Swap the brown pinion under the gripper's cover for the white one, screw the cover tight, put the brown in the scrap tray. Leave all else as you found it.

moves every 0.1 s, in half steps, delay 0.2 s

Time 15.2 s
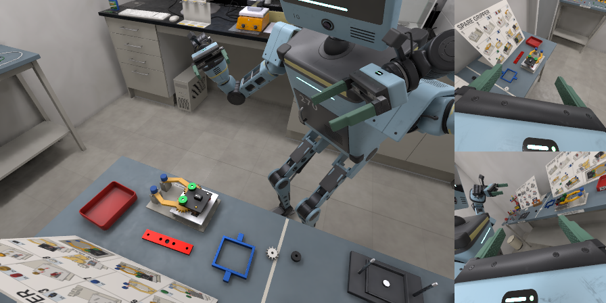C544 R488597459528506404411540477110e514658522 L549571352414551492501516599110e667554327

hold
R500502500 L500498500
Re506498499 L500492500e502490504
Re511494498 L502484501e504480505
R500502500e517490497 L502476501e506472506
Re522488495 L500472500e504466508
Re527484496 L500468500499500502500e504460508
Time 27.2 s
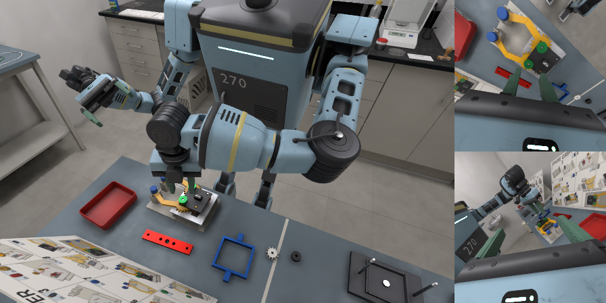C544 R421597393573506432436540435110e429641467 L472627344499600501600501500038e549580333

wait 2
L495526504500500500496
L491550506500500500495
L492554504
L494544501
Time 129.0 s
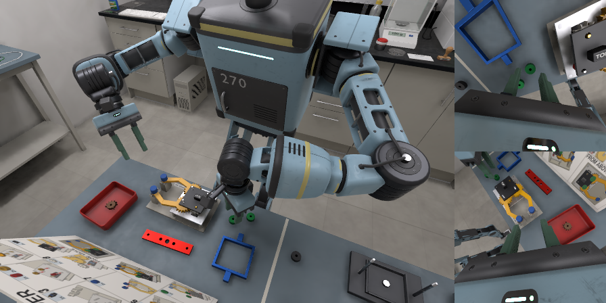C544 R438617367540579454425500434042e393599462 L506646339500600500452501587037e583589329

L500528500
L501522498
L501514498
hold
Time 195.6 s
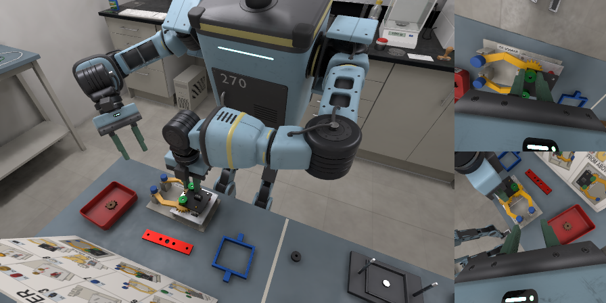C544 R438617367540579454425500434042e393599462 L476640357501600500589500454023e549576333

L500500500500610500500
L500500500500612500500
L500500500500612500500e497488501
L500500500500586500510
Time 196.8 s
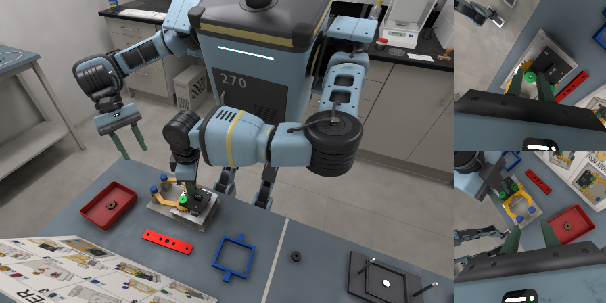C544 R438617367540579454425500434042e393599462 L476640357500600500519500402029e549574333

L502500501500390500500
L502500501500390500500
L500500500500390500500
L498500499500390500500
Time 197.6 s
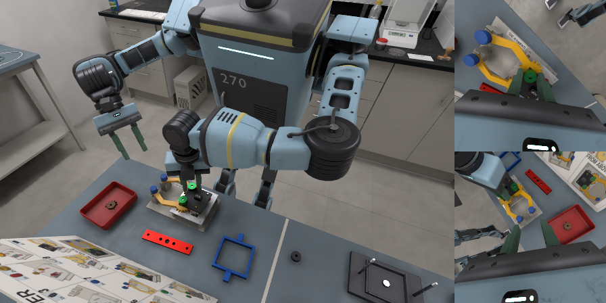C544 R438617367540579454425500434042e393599462 L476640357501600500596499530029e549577333

L500500500500390500500
L500502500500390500500
L500500500500390500500
L500500500500390500500
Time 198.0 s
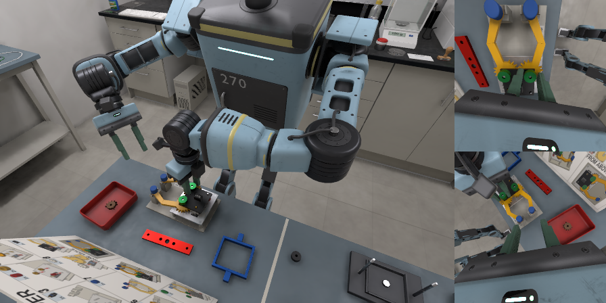C544 R438617367540579454425500434042e393599462 L476640357500600500551500586029e550578333

L500500500500388500500
L500500500500390500500
L500500500500390500500
L500502500500390500500
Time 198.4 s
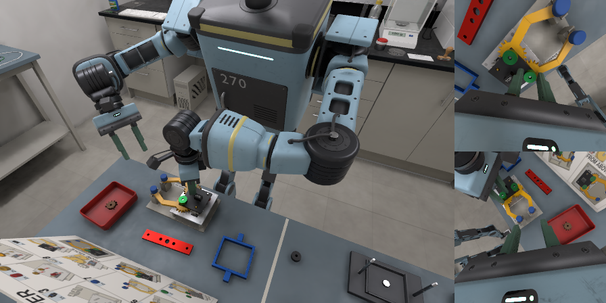C544 R438617367540579454425500434042e393599462 L476640357500600500461500592029e550582333

L500502500500390500500
L500500500500390500500
L502500501500390500500
L500500500500390500500e501508503
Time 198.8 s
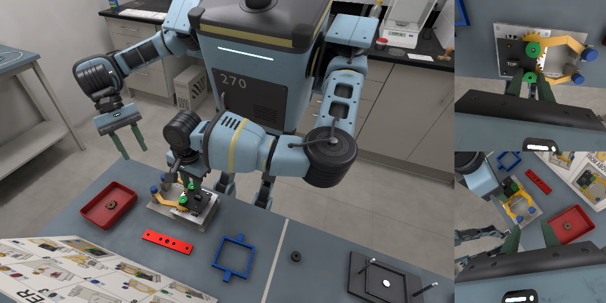C544 R438617367540579454425500434042e393599462 L476640357500600500406500533029e550585334

L500500500500388500500
L500500500500390500500
L500502500501390498500
L500498500500414500500
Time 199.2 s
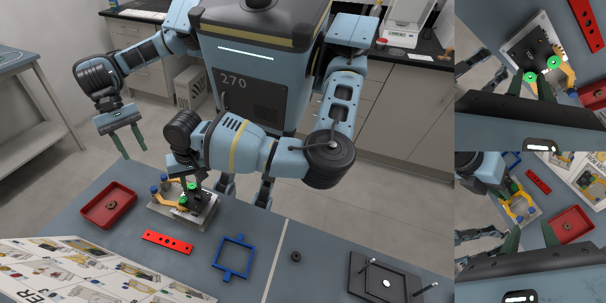C544 R438617367540579454425500434042e393599462 L476640357500600500408500461029e550586334

L502500501500458500500
L500500500
hold
hold
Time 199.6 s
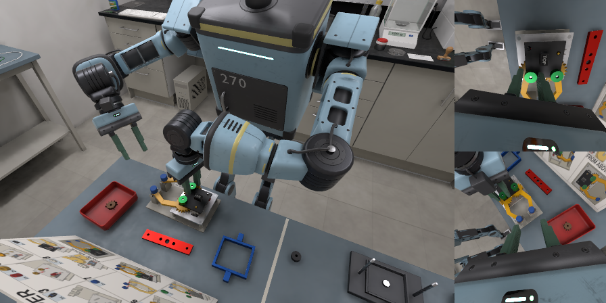C544 R438617367540579454425500434042e393599462 L476640357500600500438500422029e550589335

L500500500500502500471
hold
hold
hold
L500500500500524500500
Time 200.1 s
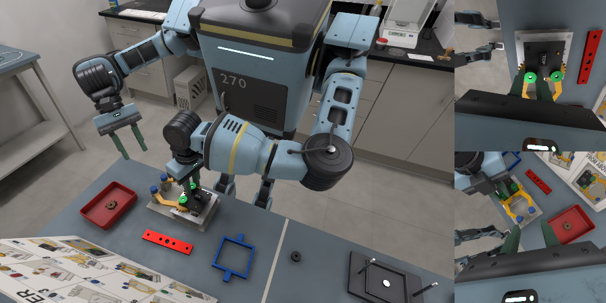C544 R438617367540579454425500434042e393599462 L476640357500600500437500422023e550589335

L500500500500566500500
L500500500500596500500
L500500500500604500500
L500500500500606500500
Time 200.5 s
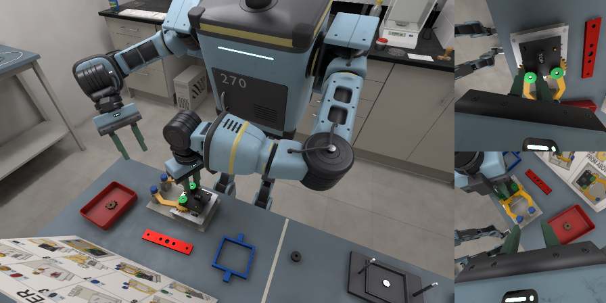C544 R438617367540579454425500434042e393599462 L476640357500600500415500447023e550587334

L500500500500606500500
L500500500500606500500
L500500500500606500500
L500500500500608500500e498480496
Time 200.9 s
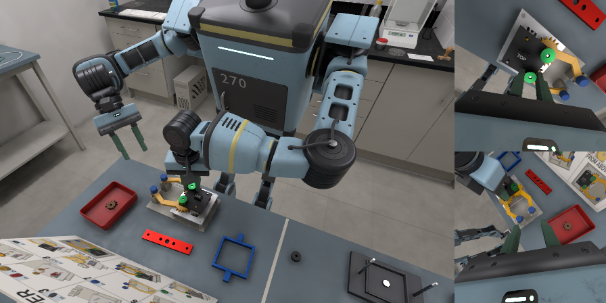C544 R438617367540579454425500434042e393599462 L476641357500600500403500523023e550585334

L500500500500606500500
L500500500500606500500
L500500500500606500500
L500500500500606500500
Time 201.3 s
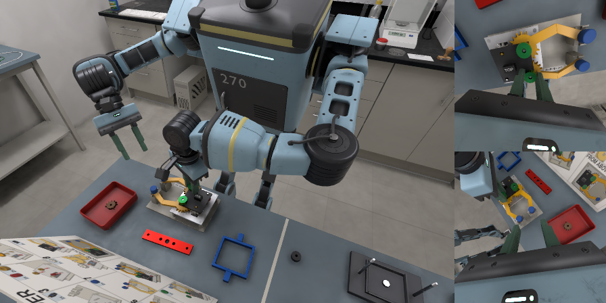C544 R438617367540579454425500434042e393599462 L476641357500600500441500581023e550582333

L500500500500606500500
L500500500499606502500
L500500500499606502500
L500500500500608500500
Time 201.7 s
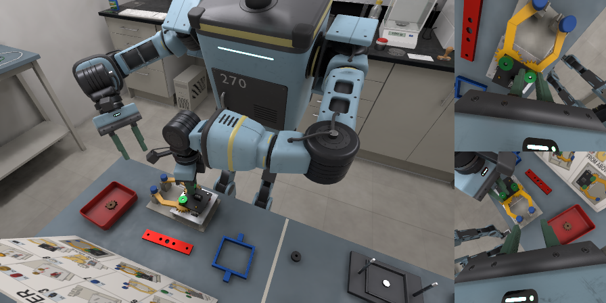C544 R438617367540579454425500434042e393599462 L476641357500600500518500598023e550580333

L500500500498608499500
L500500500498606499500
L500500500500606500500
L500500500500606500500e500486500
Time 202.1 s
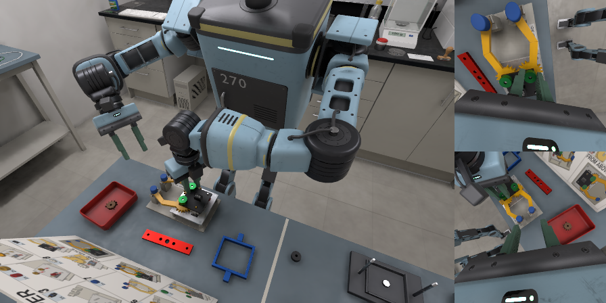C544 R438617367540579454425500434042e393599462 L476641357501600500588500547023e549578333

L500500500500608500500
L500500500500608500500
L500500500500608500500
L500500500500584500500
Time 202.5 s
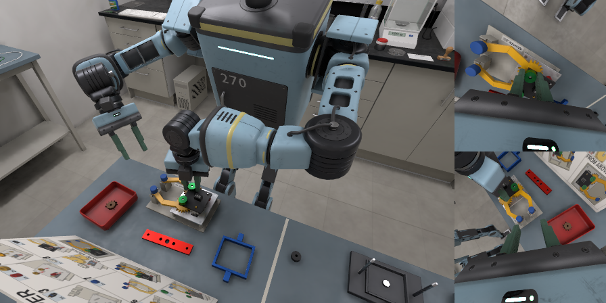C544 R438617367540579454425500434042e393599462 L476641357500600500595500470022e549576333

L500500500500542500500
L500500500500514500500
hold
hold
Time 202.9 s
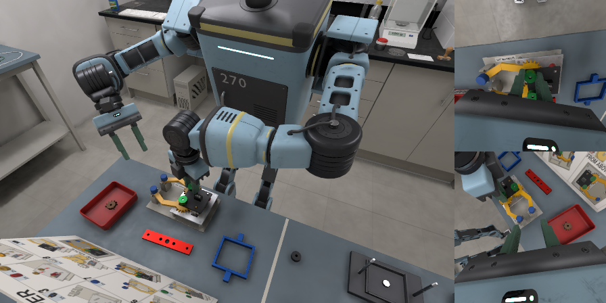C544 R438617367540579454425500434042e393599462 L476641357500600500571500430022e549575333

L500500500500502500510
hold
L500500500500502500500
hold
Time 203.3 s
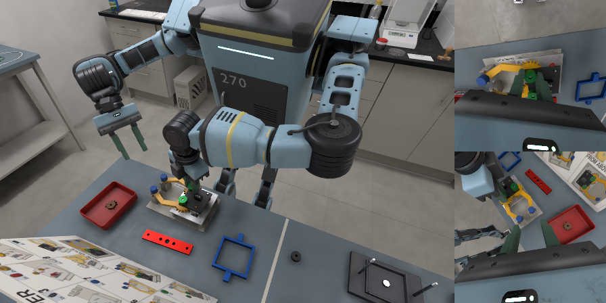C544 R438617367540579454425500434042e393599462 L476641357500600500571500429032e549575333

L500488500499500502500
L498466499497500505500
L501446498493500514500
L507436493489500524500
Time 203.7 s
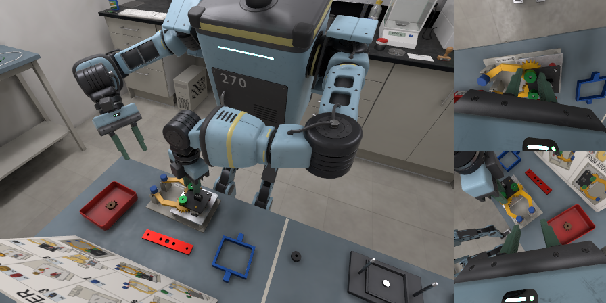C544 R438617367540579454425500434042e393599462 L476639357499600499570500429032e550573332

L523436484486500529510
L544440474484500532500
L562450464484500532510
L574456460484500532500
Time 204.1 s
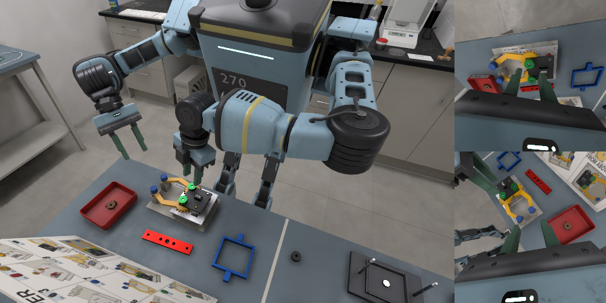C544 R438617367540579454425500434042e393599462 L479625354481598490570506429042e564567328

L575462463486500529507
L565468466487500523500
L545478475491500518500e582496511
L526488486495500511500
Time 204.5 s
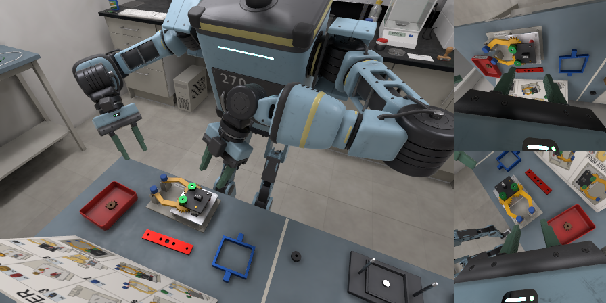C544 R438617367540579454425500434042e393599462 L495616346459589479567514427059e591566327

L512494493
hold
hold
hold
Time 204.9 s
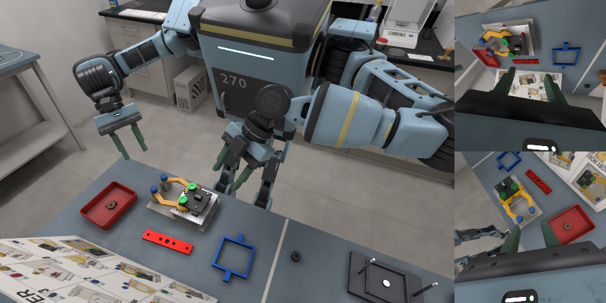C544 R438617367540579454425500434042e393599462 L500613343453585476566516427059e598565328

hold
hold
hold
hold
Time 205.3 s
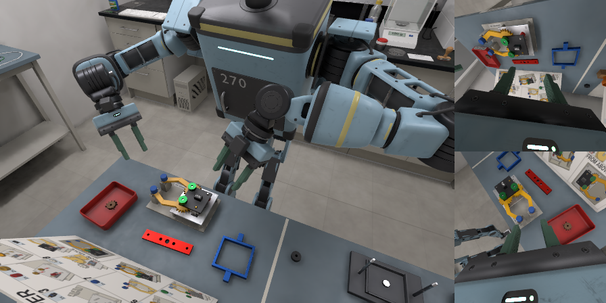C544 R438617367540579454425500434042e393599462 L500613343453585476566516427059e598565328

hold
hold
hold
hold
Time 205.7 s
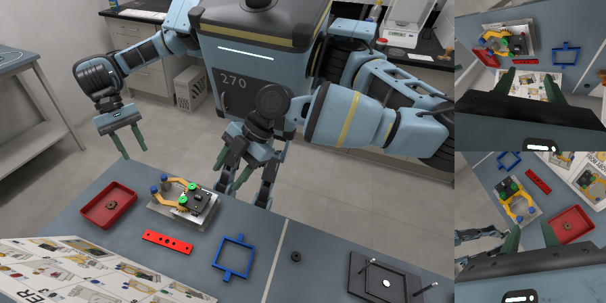C544 R438617367540579454425500434042e393599462 L500613343453585476566516427059e598565328

done
